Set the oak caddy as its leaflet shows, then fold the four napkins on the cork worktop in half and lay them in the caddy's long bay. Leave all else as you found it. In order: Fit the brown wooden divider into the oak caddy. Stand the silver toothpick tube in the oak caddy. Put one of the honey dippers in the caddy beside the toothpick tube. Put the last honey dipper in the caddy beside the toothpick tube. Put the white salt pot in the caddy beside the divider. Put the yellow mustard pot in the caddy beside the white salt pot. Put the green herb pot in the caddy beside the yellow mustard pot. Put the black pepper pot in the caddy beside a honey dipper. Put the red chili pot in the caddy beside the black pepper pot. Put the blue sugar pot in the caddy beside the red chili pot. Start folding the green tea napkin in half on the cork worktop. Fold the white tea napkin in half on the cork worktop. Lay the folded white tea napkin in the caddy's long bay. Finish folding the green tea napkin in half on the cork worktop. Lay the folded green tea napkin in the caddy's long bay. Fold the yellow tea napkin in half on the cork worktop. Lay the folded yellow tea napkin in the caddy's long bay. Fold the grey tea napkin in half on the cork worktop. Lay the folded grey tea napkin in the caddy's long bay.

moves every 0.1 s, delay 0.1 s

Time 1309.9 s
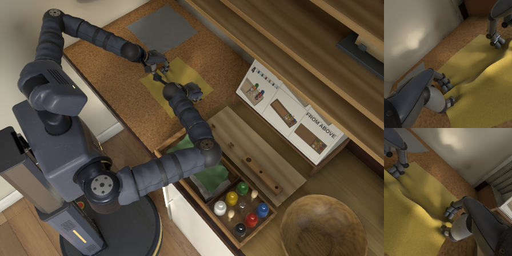C560 R498828473500600504567496574022t516530624i524566626m506568625r490540566l479539559e513765379 L465829509504600499418503443017t515468623i523435624m506436624r491460564l479460557e368765521

Rt500508498i499495499m500496499r500500498l500501499 Lt501490497i500504499m500504499r500500497l500500498
Rt501517495i499491497m500492497r500500497l501500497 Lt501489496i499506499m500506498l500500498
R501502500t502523492i498489496m500490496l501500497 Li500506499r500500497l501499498
Rm500492497r500500497 L499501500500500500500t501494498m500504499l500499498
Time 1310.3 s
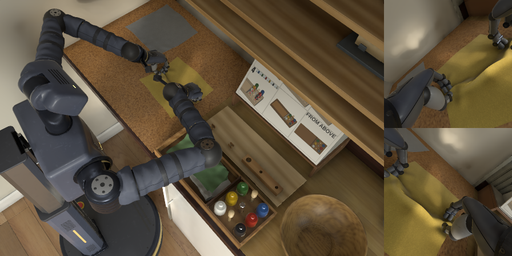C560 R498829473500600504567497574000t516543620i523557623m506560622r490540563l479539557e513766379 L466829510504600499418503443000t516456620i523440624m506442622r491460560l479460554e368765522

Rt501509497i499495499r500500497l500500498 Lt501492497i499506498m499505499r499499497l500499498
Rt501510497m499495499l500500498 Lt501491497i499507498l500500498
Rt501510496i500493498m499495499r500500497l500500498 Lt501490496i499508498m499506498l500499498
Rt501512495i499492497m499493498l500501498 Lt501489496m500506498r500499499
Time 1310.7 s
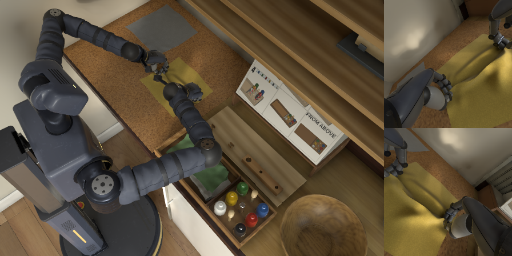C560 R498829473500600504567497574000t516544621i523558624m506559623r490540560l479540554e513766379 L466829510504600500418503443000t516456620i523440624m506443623r490459557l479459552e368765522

Ri499491497r500501497l500501498 L500501499500500500500i499509498m500507498
Rl500501498 Lt501488495i499509497r500499499
R500500499t501513495m500493497l500501498 Lt501487495i499510497m500508497r500499499
R500500499501500499500r499501499 L499501499500500500500r500498499
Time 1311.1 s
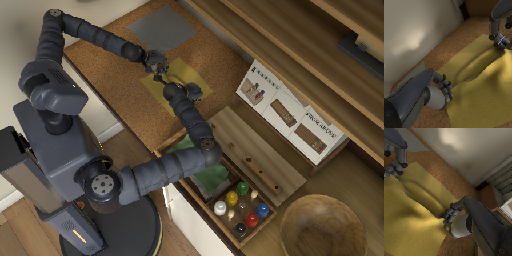C560 R498829473501600504567497574000t516544621i523558624m506558623r491541557l478541552e513765379 L466829510505600500418504443000t517456621i524441624m506444623r490458556l478458551e368765521

Ri499490497r499501499l500501499 Li498510497
Rm500492497 Lt501486494m499508496
R500500500t501514494r500501499 Li498511496
Ri498489496
Rm499491497r500501499
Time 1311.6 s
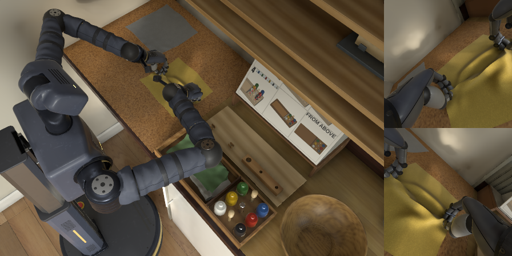C560 R498829473501600505567495574000t517543622i524557625m506558624r490543556l478542551e513766379 L466829510505600500418504443000t517456621i524441625m506444624r490457556l478458551e368765521

hold
hold
Rt501516493
Rm500492496
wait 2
R500499500 L499500500
R500497500 L499498500e501496500
R500494500 L499495500
R500492500 L500492499
